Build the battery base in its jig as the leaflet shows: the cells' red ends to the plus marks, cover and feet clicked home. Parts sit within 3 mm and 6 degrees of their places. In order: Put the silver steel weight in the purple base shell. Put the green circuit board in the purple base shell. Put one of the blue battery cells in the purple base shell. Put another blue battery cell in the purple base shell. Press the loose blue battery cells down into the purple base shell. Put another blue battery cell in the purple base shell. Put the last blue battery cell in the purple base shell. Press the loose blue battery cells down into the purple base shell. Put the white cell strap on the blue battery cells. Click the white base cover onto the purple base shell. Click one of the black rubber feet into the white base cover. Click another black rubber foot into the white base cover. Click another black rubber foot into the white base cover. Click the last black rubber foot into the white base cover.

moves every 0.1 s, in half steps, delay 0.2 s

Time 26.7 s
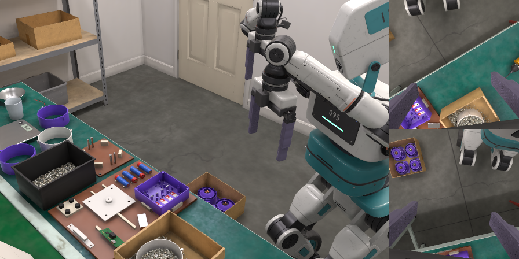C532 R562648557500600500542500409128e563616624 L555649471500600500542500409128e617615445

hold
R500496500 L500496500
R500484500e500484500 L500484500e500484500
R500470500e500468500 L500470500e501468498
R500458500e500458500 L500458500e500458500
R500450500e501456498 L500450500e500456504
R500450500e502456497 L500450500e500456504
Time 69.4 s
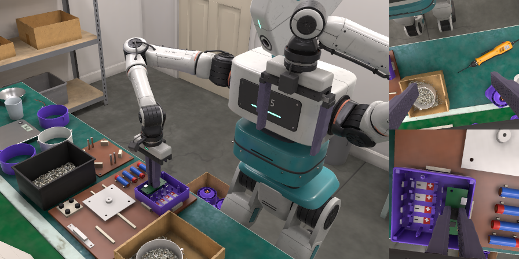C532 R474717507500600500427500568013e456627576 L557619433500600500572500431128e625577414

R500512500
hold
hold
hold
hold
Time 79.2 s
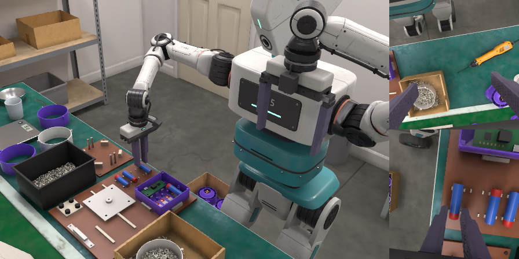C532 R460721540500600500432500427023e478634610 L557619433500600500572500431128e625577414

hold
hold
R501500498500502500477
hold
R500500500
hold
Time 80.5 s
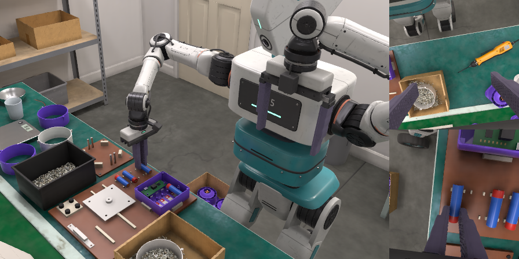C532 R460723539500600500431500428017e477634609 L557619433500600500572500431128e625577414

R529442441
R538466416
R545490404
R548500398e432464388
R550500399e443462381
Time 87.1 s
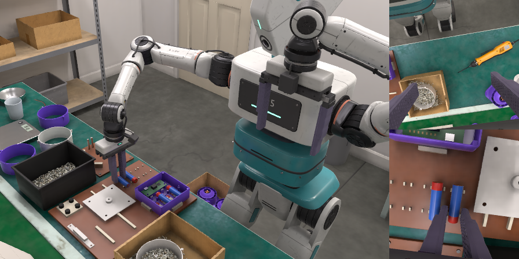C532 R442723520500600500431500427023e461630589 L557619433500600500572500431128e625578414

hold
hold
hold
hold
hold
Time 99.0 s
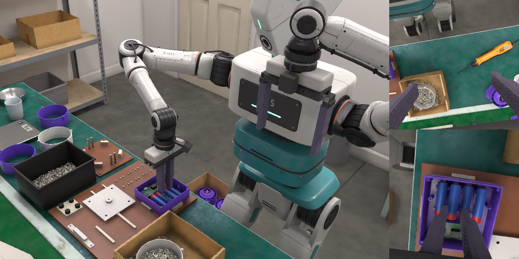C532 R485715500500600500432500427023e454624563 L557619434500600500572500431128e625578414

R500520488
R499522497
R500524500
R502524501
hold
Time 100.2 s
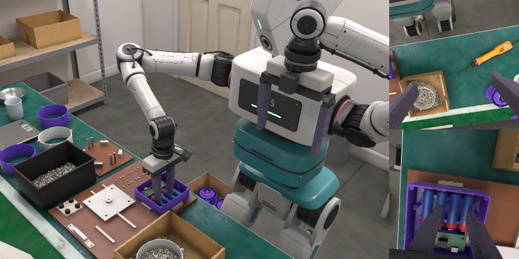C532 R484717494500600501432500427042e453625557 L557619433500600500572500431128e625578414

R405490440
R400500437500502500500
R400506437
R399506439
R400506437
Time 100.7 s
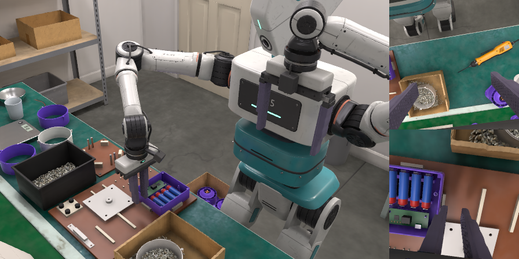C532 R463711481500600501431501427024e454622552 L557619433500600500572500431128e625577414

R400506437
R405506440
R410506445
R427512454
R449518469
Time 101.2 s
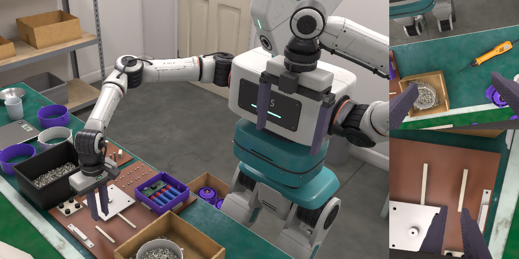C532 R436712464501600501431501427024e456627533 L557619433500600500572500431128e625577414

R473514483
R490506494
hold
hold
R500526500
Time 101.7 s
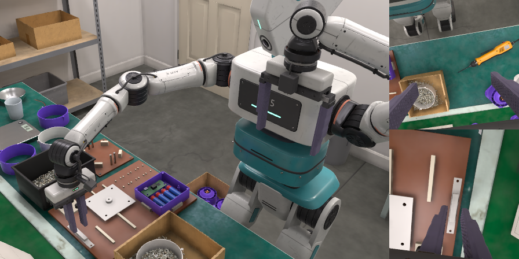C532 R424715456500600501431501427024e461633520 L557619433500600500572500431128e625577414

R501546503
R501542503498498499500
R500524500
R500510500499500502500
hold
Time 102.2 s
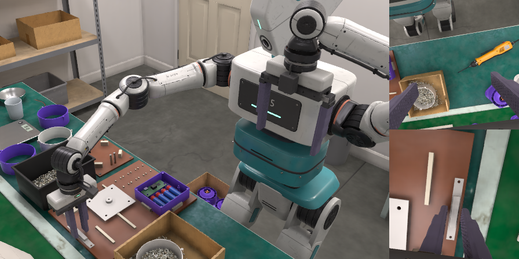C532 R424722457500600500432500427024e461637520 L557619433500600500572500431128e625578414

hold
R500500500500500500476
hold
hold
hold
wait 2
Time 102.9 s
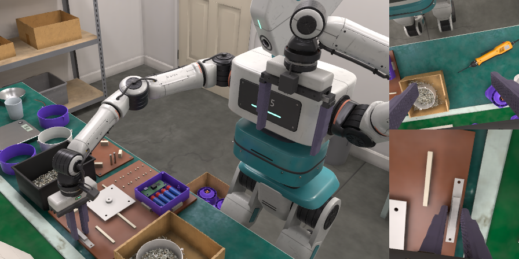C532 R424723457499600500432499427024e461637520 L557619433500600500572500431128e625578414

hold
hold
R500468500
R503436502500504500500
R522422514500524500500e484444537 Le498500499
R548430529501546498500e480438560
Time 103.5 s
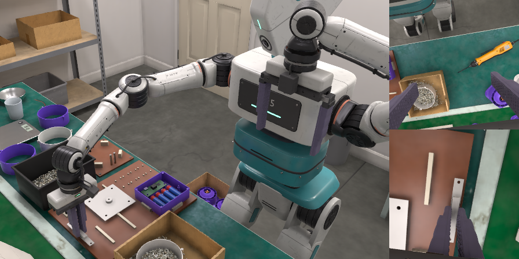C532 R424719457499600500431499427011e460636521 L557619433500600500572500431128e625578414

R570458546501558498500
R587486558501564498500
R594500562499566497500
R598502562499566497500
R600504563502568497500
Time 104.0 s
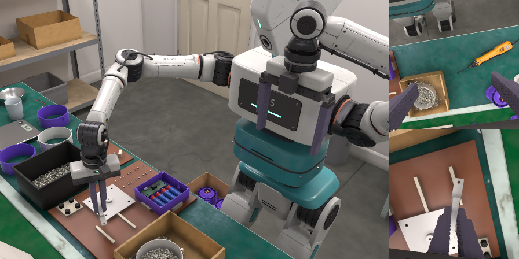C532 R441706468498600499406498467011e455622538 L557619433500600500572500431128e625577414

R600504563502568497500e499484550
R600502563501568498500
R600502563501568498500
R597502564501566498500
R593504559501564498500
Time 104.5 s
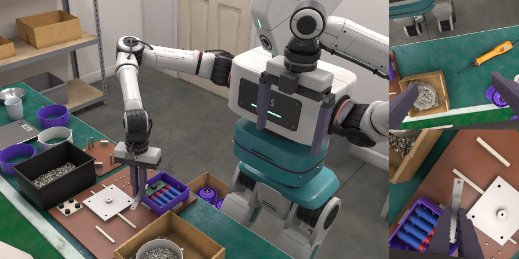C532 R468707485498600499405499530011e454618554 L557619433500600500572500431128e625577414

R566520542501548498500e501502507
R536536522501528498500
R514528508501514498500
hold
hold
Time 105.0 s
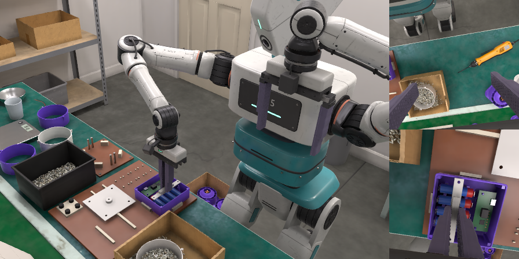C532 R486712496499600500426499568011e454619559 L557619433500600500572500431128e625578414

hold
R498508499
R498516499
R500518500498498499500
R500516500
R500514500500500500500
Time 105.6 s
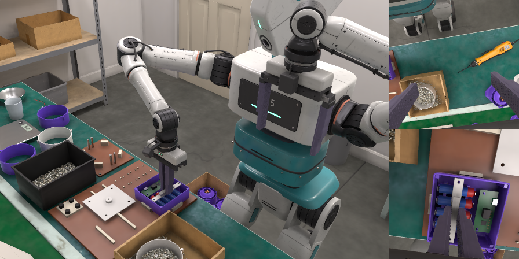C532 R486714496499600500427499568011e454621558 L557619433500600500572500431128e625578414

R500512500
hold
R500504500
hold
hold
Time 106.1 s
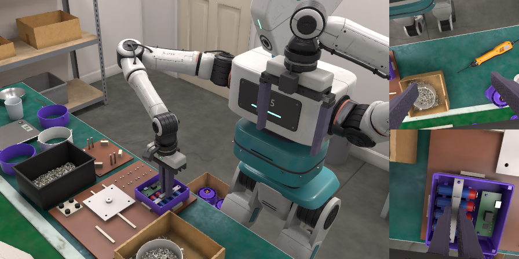C532 R486717496500600500427500568011e454622558 L557619434500600500572500431128e625578414

R500504500500500500515
R500504500500500500509
hold
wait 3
R496482500500500500514
R488454498
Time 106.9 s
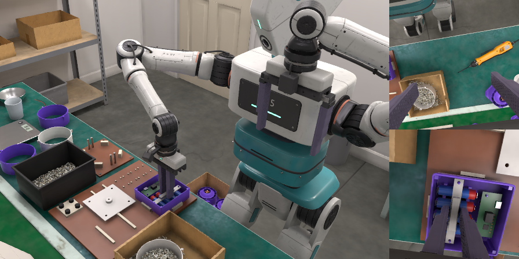C532 R486717496500600500427500568020e454622558 L557619433500600500572500431128e625578414

R459450495
R417472492
R390496488e502502524
R381510488e500504512
R379512487499500502500e499508502
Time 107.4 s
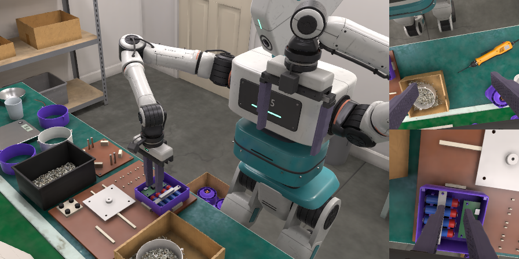C532 R473709495500600500427500568034e454620563 L557619434500600500572500431128e625578414

R381514488e498508492
R398518489e496510482
R428522494e496512482
R461520496e498508487
R485510498
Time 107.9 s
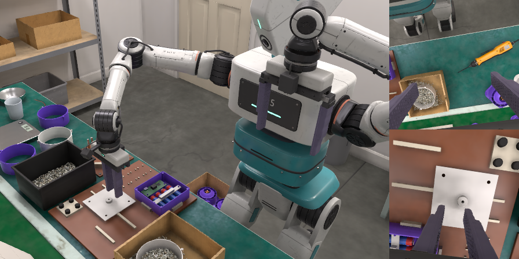C532 R443713492501600500427501568034e454622562 L557619433500600500572500431128e625578414

hold
hold
R500518500
R499534502
R499532502
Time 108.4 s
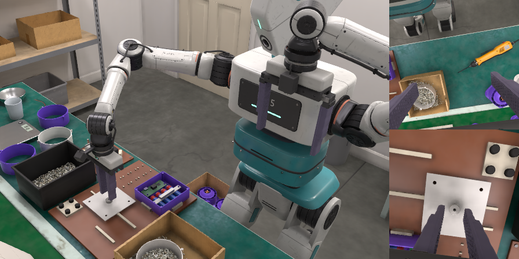C532 R439715491500600500427500568034e454623561 L557619433500600500572500431128e625578414

R500522500
hold
hold
R501500498
R500500500498500499466
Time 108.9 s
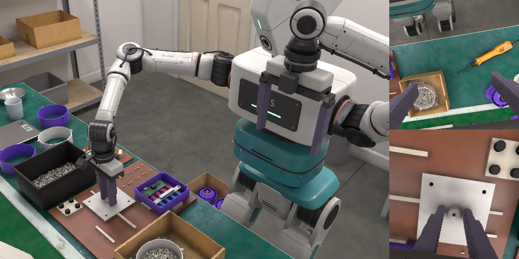C532 R439722491500600500427500568034e453626560 L557619433500600500572500431128e625578414

hold
R500500500500500500500
hold
hold
hold
hold
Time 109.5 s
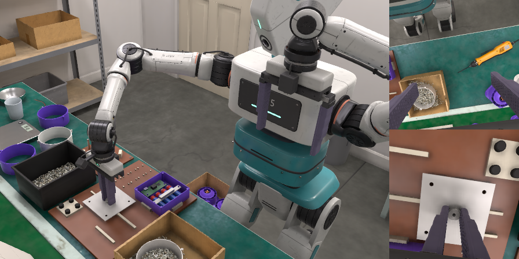C532 R439722491500600499427500568020e453626560 L557619434500600500572500431128e625578414

hold
R500472500
R504444500
R525430505
R551434511
R578458516
R597486520e505486519
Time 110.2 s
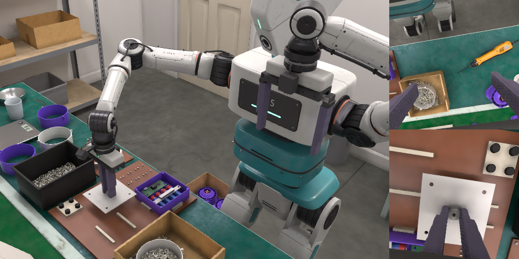C532 R442712492500600499427500568020e454622563 L557619433500600500572500431128e625578414

R606500520
R606502520
R603504521
R595506519501500498500
R565520511
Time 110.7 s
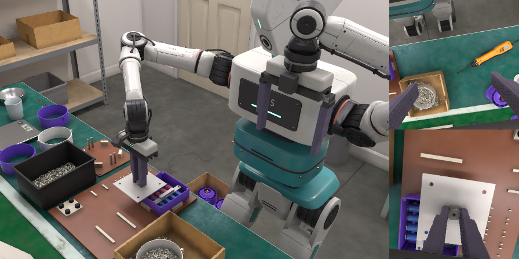C532 R467706497499600499427500568020e455619569 L557619433500600500572500431128e625577414

R529534505
R510526503e499502490
Re499496493
hold
hold
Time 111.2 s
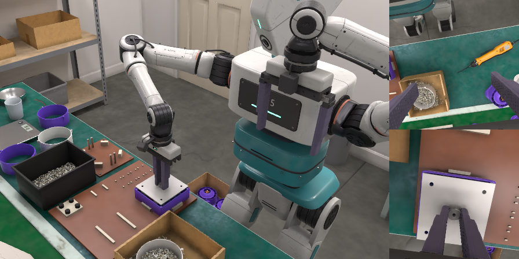C532 R482712500500600500427500568020e455620566 L557619433500600500572500431128e625578414

R500504500
R500510500
R500514500
R500514500
R500510500
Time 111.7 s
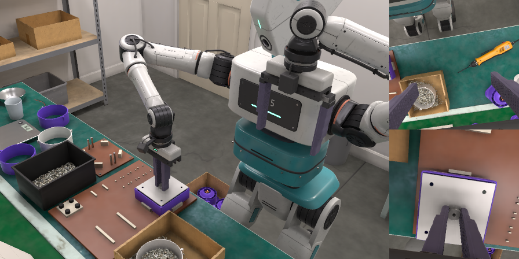C532 R482713500500600500427500568020e455620565 L557619433500600500572500431128e625578414

hold
R500502500
R500496500
R500494500 L500500500
hold
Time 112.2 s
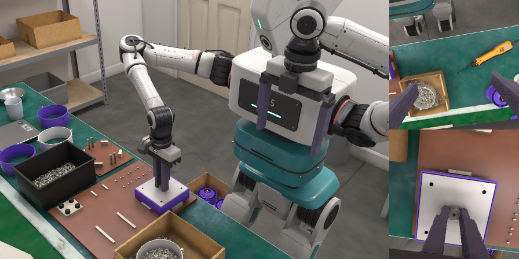C532 R482714500500600499427500568020e455621565 L557619434500600500572500431128e625578414

hold
hold
hold
R501500498500500500514
R501500498500500500510
hold
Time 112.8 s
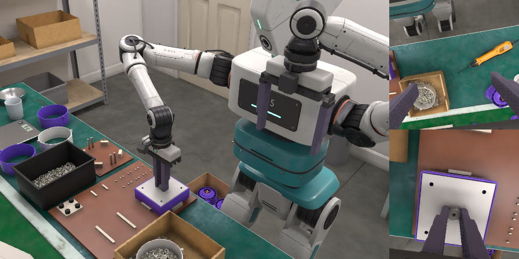C532 R482713500500600500427500568020e455621565 L557619434500600500572500431128e625578414

hold
R500498500
hold
R499496502500500500495
R494470499
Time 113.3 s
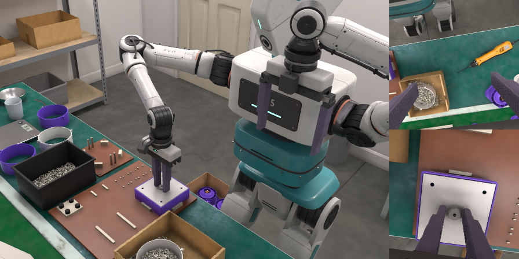C532 R482713499500600499427500568030e455621565 L557619433500600500572500431128e625578414

R481448496
R446460490
R408486480
R390504475e500496488
R388512474502500501500e496502479
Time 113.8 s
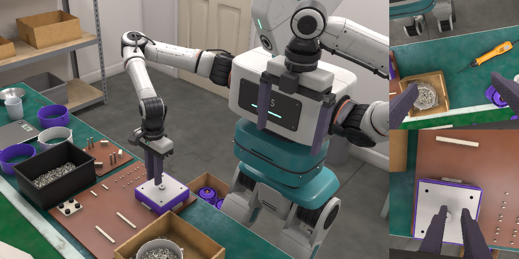C532 R473705498500600499427500568025e455619568 L558619434500600500572500431128e625578414

R387512473e494508474
R386516475e494508469
R386516475
R387516476
R388514474
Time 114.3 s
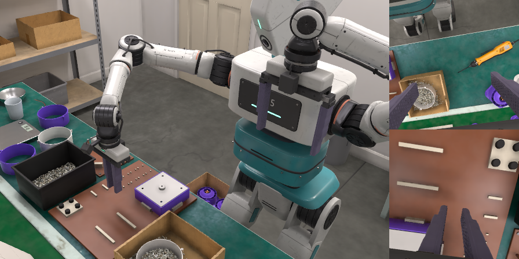C532 R442708491500600500427500568025e454620563 L557619434500600500572500431128e625578414

R395516475
R425524483
R458530490
R480520495
hold
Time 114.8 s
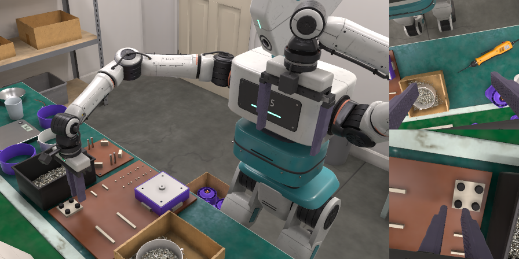C532 R417714485501600500427500568025e453626548 L557619433500600500572500431128e625578414

hold
hold
R501518503
R501536503
R501534503
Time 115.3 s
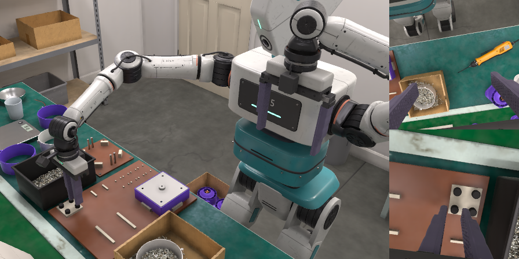C532 R415715485499600500427500568025e453627546 L557619434500600500572500431128e625578414

R500522500
R500510500
hold
R500500500500500500475
hold
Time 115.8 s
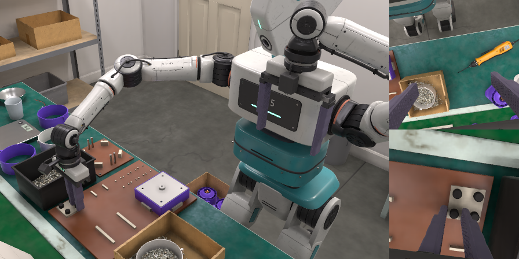C532 R415722485500600500427500568025e453631545 L557619434500600500572500431128e625578414

hold
hold
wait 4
R503464499
R511432501
R547434510e499456538
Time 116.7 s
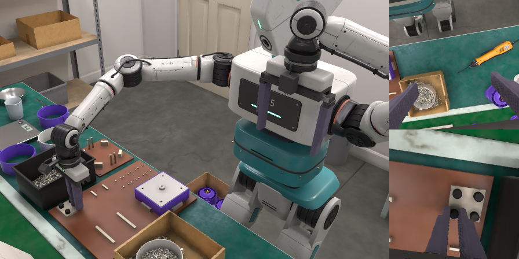C532 R415722485500600500427500568014e453631545 L557619434500600500572500431128e625578414

R589454518
R612474522
R620490524502500497500
R621498525
R624498524
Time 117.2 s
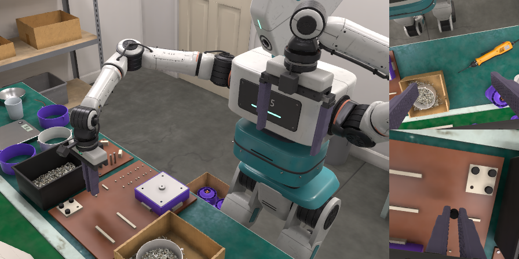C532 R432708488498600500427499568014e454621558 L557619434500600500572500431128e625578414

R624496524e504490521
R622496523e503490511
R623496521e501490498
R623496521e500490484
R623496521e498490471
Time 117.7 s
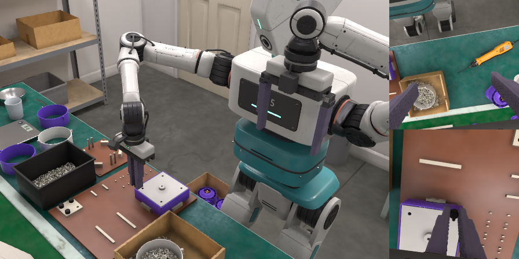C532 R466707495499600500427499568014e455619566 L557619434500600500572500431128e625578414

R616500522e497492460
R582518517
R545534509
R519526504
R504510500
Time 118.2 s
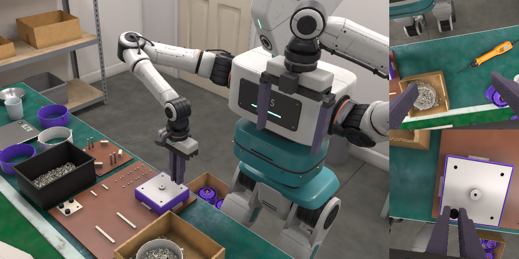C532 R496707500499600500427499568014e455617558 L558619434500600500572500431128e625578414

hold
hold
R500504500
R499510497
R499514497
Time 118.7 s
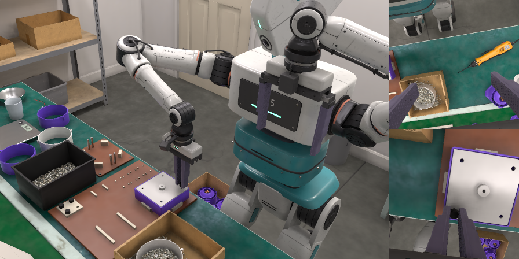C532 R498711500500600500427500568014e454618556 L557619434500600500572500431128e625578414

R498514499
R500512500
R500508500
R500502500
R500496500
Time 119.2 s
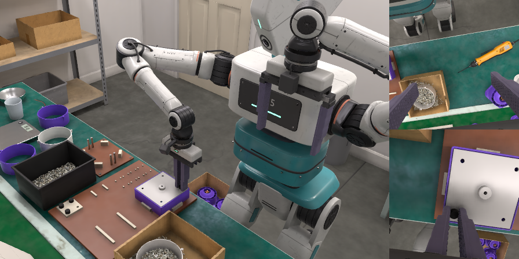C532 R498713500500600501427500568014e454620555 L558619434500600500572500431128e625578414

hold
R500496500499500502500
hold
R500496500
hold
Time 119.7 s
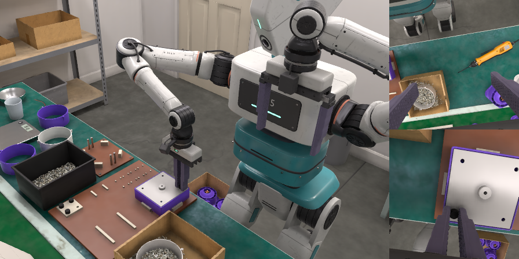C532 R498713500500600500427500568014e454620555 L557619434500600500572500431128e625578414

hold
R500500500
R500502500500500500514
R500500500500500500510
hold
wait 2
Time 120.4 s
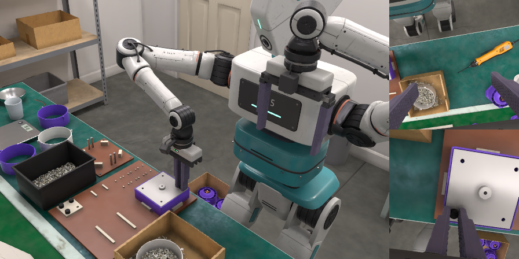C532 R498713500500600500427500568014e454620555 L557619434500600500572500431128e625578414

hold
R498496499
R489470499
R471446498
R432460494e508484548
R396490490e507500550
